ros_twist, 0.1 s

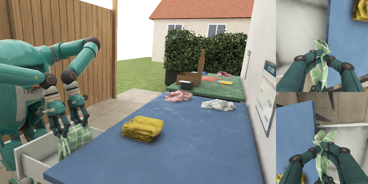R 493 -132 894, 28 0 -96, -96 -2 -28, 0, tips 0 -11 144, 12 3 145, -12 2 145. L 493 -14 895, 30 2 -96, 96 0 30, 0, tips 0 9 144, 12 -4 146, -12 -5 145. Base. Camera 1101 -637 1290, -44 86 -26, 89 46 4

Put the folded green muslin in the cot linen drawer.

right_twist: {linear: {x: 0.050, y: 0.001, z: -0.106}, angular: {x: 0.00, y: -0.16, z: -0.01}}
right_gripper: {position: 0.000}
right_thumb: {thumb_x: 0.000, thumb_y: 0.000, thumb_z: 0.000}
right_index: {index_x: 0.000, index_y: 0.000, index_z: 0.000}
right_middle: {middle_x: 0.000, middle_y: 0.000, middle_z: 0.000}
left_twist: {linear: {x: 0.052, y: -0.003, z: -0.106}, angular: {x: 0.00, y: -0.18, z: -0.08}}
left_gripper: {position: 0.000}
left_thumb: {thumb_x: 0.000, thumb_y: 0.000, thumb_z: 0.000}
left_index: {index_x: 0.000, index_y: 0.000, index_z: 0.000}
left_middle: {middle_x: 0.000, middle_y: 0.000, middle_z: 0.000}
cmd_vel: {linear: {x: 0.000, y: 0.000}, angular: {z: 0.00}}
